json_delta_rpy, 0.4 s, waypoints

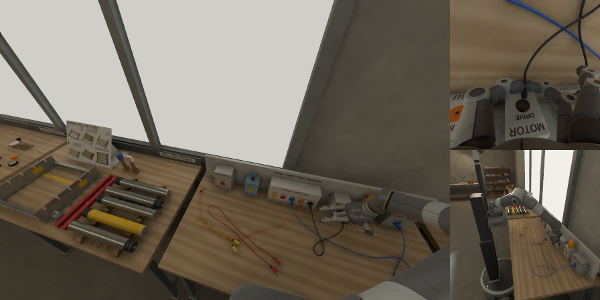R 585 -329 48, 15 21 -97, 0 98 21, 0, tips 0 -13 157, 30 106 170, 0 11 159, -30 113 167. Base. Camera 23 175 899, 75 17 -64, 22 -98 0

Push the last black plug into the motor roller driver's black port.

{"arm": {"position": {"x": 15.3, "y": -3.0, "z": 4.9}, "rotation": {"roll": -0.6, "pitch": 0.4, "yaw": 0.5}, "thumb": {"thumb_x": 0.0, "thumb_y": 2.2, "thumb_z": -1.2}, "index": {"index_x": 0.0, "index_y": 0.1, "index_z": -0.1}, "middle": {"middle_x": 0.0, "middle_y": -4.0, "middle_z": -2.0}, "ring": {"ring_x": 0.0, "ring_y": 1.0, "ring_z": -1.3}}, "base": {"forward": 0.1, "left": 0.0, "turn_left": 0.0}}
